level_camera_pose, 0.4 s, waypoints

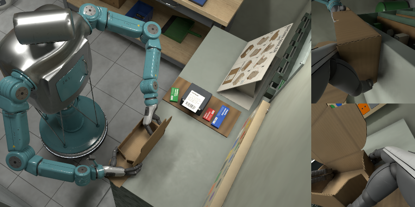R -21 1337 427, 52 28 81, 83 3 -55, 96, tips 18 -19 119, 21 115 118, 3 115 119. L 121 1333 557, 64 62 -46, 58 0 82, 18, tips 16 -32 122, 21 -67 124, 4 -63 124. Base. Camera 2209, 7 88 47, 100 -8 0
R495834357552528581583503445096t500500500i500500500m500500500 L530833389564562454558500582018t500500500i500500500m500500500 B500500500

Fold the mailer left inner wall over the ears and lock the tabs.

R495834357552528581584503445095t498501500i500499500m500499500 L530832389564562454558500582000t501479493i500513497m500511497
